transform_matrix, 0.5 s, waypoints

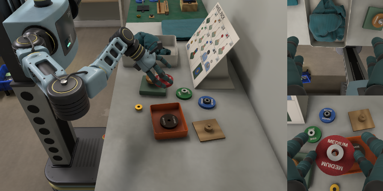R 515 -165 185, 71 -1 -71, -1 -100 0, 83, tips 19 -50 131, 19 49 131, -19 41 133, -19 -41 133. L 479 232 397, 0 0 -100, 0 -100 0, 112, tips 19 66 131, 19 -66 131, -19 -66 131, -19 66 131. Base. Camera 456 -877 716, -3 75 -66, 100 1 -3
right matrix: 0.706 -0.010 0.708 0.515 -0.006 -1.000 -0.008 -0.165 0.708 0.001 -0.706 0.185; gripper: 0.083; thumb: 0.019 -0.050 0.131; index: 0.019 0.049 0.131; middle: -0.019 0.041 0.133; ring: -0.019 -0.041 0.133
left matrix: 1.000 0.001 -0.001 0.479 0.001 -1.000 0.002 0.232 -0.001 -0.002 -1.000 0.397; gripper: 0.112; thumb: 0.019 0.066 0.131; index: 0.019 -0.066 0.131; middle: -0.019 -0.066 0.131; ring: -0.019 0.066 0.131
base: 0.000 0.000 0.000

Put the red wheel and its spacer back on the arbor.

right matrix: 0.707 -0.008 0.708 0.478 -0.005 -1.000 -0.007 -0.016 0.708 0.001 -0.707 0.214; index: 0.019 0.050 0.131; middle: -0.019 0.029 0.133; ring: -0.019 -0.029 0.133
left matrix: 1.000 0.001 -0.002 0.479 0.001 -1.000 0.000 0.233 -0.002 0.000 -1.000 0.397
